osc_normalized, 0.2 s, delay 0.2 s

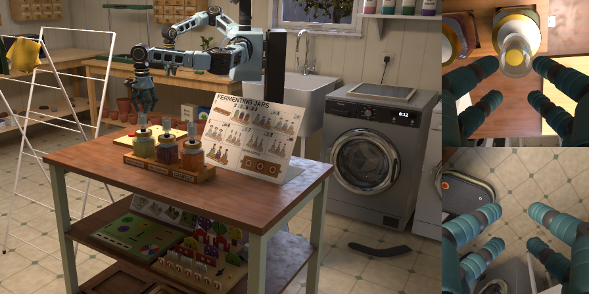R 474 -251 231, 0 0 -100, 39 -92 0, 22, tips 19 -19 131, 19 19 131, -19 19 131, -19 -19 131. L 441 536 229, -2 0 -100, 82 -57 -2, 28, tips 19 22 131, 19 -22 131, -19 -20 131, -19 20 131. Base. Camera 25 2218 678, 6 -94 -34, -100 -7 1

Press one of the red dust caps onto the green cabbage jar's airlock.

[0.000, 0.000, 0.000, 0.000, 0.000, 0.000, 0.60, 0.000, 0.000, 0.000, 0.000, 0.000, 0.000, 0.000, 0.000, 0.000, 0.000, 0.000, 0.000, 0.069, -0.137, 0.031, 0.000, 0.000, 0.000, 0.28, 0.000, 0.000, 0.000, 0.000, 0.000, 0.000, 0.000, 0.000, 0.000, 0.000, 0.000, 0.000, 0.000, 0.000, 0.000]
